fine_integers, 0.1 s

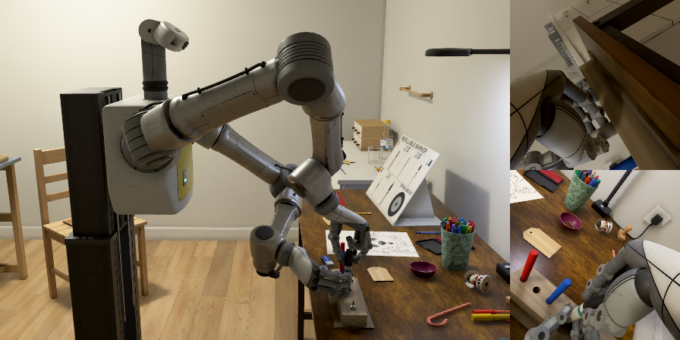R 545 -134 123, -1 0 -100, 99 16 0, 13, tips 16 33 134, 26 58 136, 7 67 135, -11 43 71. L 539 -141 58, 98 9 -20, -7 99 10, 11, tips 16 -33 134, 28 -61 135, 6 -60 135, -11 -59 131. Base. Camera 367 -1306 622, -4 97 -23, 100 4 -1
54487,-13359,12304,-20283,-23920,30,1309,1577,3341,13375,2590,5797,13577,683,6744,13533,-1077,4339,7087,53921,-14109,5783,101,17764,1344,1133,1566,-3287,13400,2818,-6074,13542,624,-6006,13485,-1075,-5906,13095,0,0,0

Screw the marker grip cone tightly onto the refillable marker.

54539,-13371,12208,-24182,-20079,41,0,1677,4541,13075,2390,5297,13277,683,6144,13233,-1077,4339,6787,53951,-14056,5743,100,17770,1350,0,1165,-7185,11602,2117,-4178,12643,577,-5025,13004,-1075,-5270,12832,0,-8,2
